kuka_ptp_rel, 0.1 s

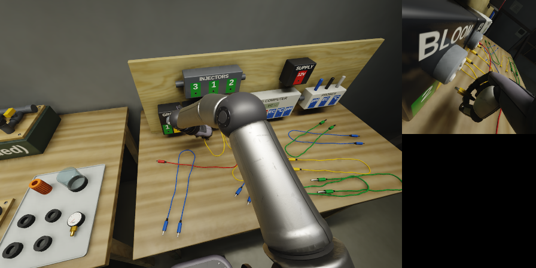R joints 116 -2 22 72 113 66 -25, 596 -126 55, 28 1 -96, -9 -100 -3, 1, tips 14 29 90, 16 46 92, 6 38 53, -9 37 47. Torso joints 711. Base. Head -12 48. Camera 129 -17 602, 66 -14 -74, -21 -98 0

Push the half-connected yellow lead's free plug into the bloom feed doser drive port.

PTP_REL {A1 -0.89, A2 -0.05, A3 0.16, A4 -1.95, A5 0.13, A6 0.49, A7 -1.10}
GRIP(0.0)
